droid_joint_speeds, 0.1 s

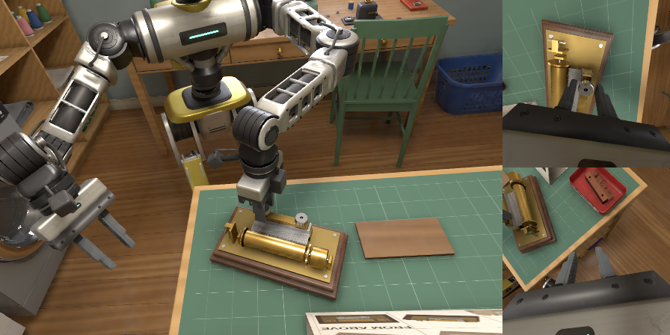R joints 46 45 -17 94 -113 97 -18, 530 -299 961, 38 32 -87, 65 -76 0, 35. L joints 87 4 -89 66 -93 89 -74, 503 -19 896, 0 0 -100, -70 71 0, 34. Torso joints 369. Base. Camera 890 -144 1413, -69 19 -70, 36 93 -10

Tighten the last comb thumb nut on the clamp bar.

[0.00, 0.00, 0.00, 0.00, 0.00, 0.00, 0.00, 0.69, 0.00, -0.01, 0.03, 0.01, -0.02, 0.03, 2.22, 0.69, 0.000, 0.000, 0.000, 0.00]
